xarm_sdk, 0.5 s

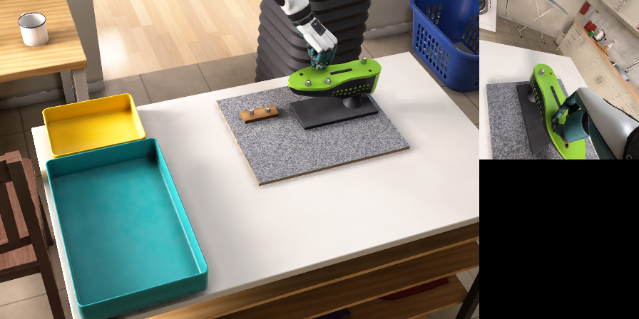R 532 -360 1011, -1 0 -100, 83 56 -1, 0, tips 15 36 124, 16 58 125, 7 44 69, -10 40 61, -21 40 55. Base. Camera 1706 -1241 2097, -62 34 -71, 45 89 4
arm.set_servo_cartesian([532.3, -360.1, 1011.1, -179.4, -0.1, 123.8])
arm.set_gripper_position(2)
arm.move_thumb(14.7, 35.8, 123.7)
arm.move_index(16.3, 57.7, 125.0)
arm.move_middle(6.7, 44.2, 68.9)
arm.move_ring(-9.7, 39.7, 60.7)
arm.move_little(-21.2, 39.5, 54.8)
base.move(0.0, 0.0, 0.0)

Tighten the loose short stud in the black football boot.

arm.set_servo_cartesian([532.7, -360.8, 1011.3, -179.7, 0.1, 61.5])
arm.set_gripper_position(0)
arm.move_thumb(16.3, 45.3, 120.7)
arm.move_index(17.6, 47.2, 121.6)
arm.move_middle(6.7, 44.3, 65.4)
arm.move_ring(-9.7, 40.4, 58.1)
arm.move_little(-21.2, 40.7, 52.5)
base.move(-0.1, 0.0, 0.0)
